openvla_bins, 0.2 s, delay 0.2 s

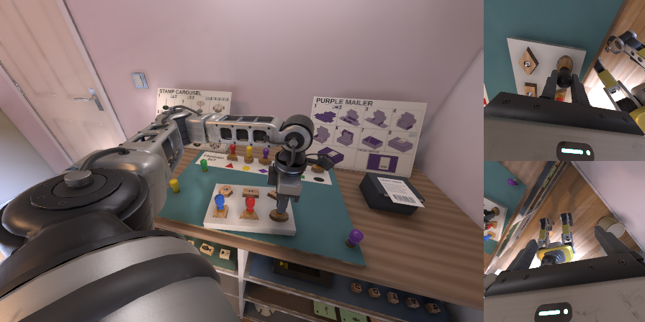R 303 63 -8, 0 82 57, 64 44 -63, 110. L 107 117 436, 0 82 57, -17 57 -81, 25. Base. Head 50 35. Camera 441, 0 -82 -57

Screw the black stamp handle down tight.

128 128 128 128 128 128 255 128 128 128 128 125 126 93 128 128 128 128 128
